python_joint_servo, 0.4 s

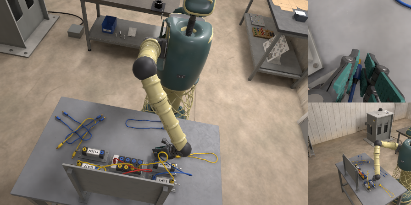R joints 120 6 33 95 -56 -78 20, 703 -118 37, -24 -53 -81, -64 71 -28, 13. Torso joints 640. Base. Camera 1301 -244 1299, -61 5 -79, -6 99 11
arm.servo_j([2.101, 0.097, 0.568, 1.653, -0.976, -1.356, 0.355])
arm.gripper.move(0.013)
torso.move(0.640)
base.move(0.000, 0.000, 0.000)

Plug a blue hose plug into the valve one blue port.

arm.servo_j([2.157, 0.148, 0.587, 1.685, -0.972, -1.340, 0.353])
arm.gripper.move(0.007)
torso.move(0.641)
